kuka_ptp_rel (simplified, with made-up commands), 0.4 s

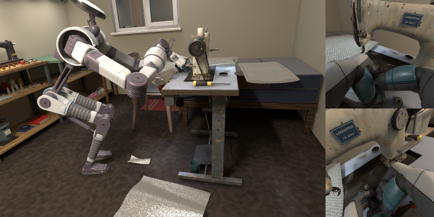R joints 95 36 -56 117 29 -98 143, 819 -70 786, 51 53 -68, 43 -84 -33, 0, tips 30 55 100, 26 61 154, 8 55 93. L joints 86 28 -49 111 28 -71 90, 819 -59 761, 18 -64 -75, -97 -26 0, 9, tips 25 -37 134, 26 -76 135, 9 -56 79. Torso joints 215. Base. Camera 522 -1602 1132, 6 92 -39, 99 -10 -8

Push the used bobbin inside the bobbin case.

R: PTP_REL {A1 0.17, A2 -0.04, A3 0.18, A4 0.06, A5 0.19, A6 -0.25, A7 -0.10}
L: PTP_REL {A1 -0.06, A2 0.02, A3 0.00, A4 0.00, A5 -0.03, A6 0.05, A7 -0.01}
L: GRIP(0.0)
L: SET_thumb({thumb_x 0.2, thumb_y -1.2, thumb_z -0.7})
L: SET_middle({middle_x 0.0, middle_y 1.0, middle_z 2.4})
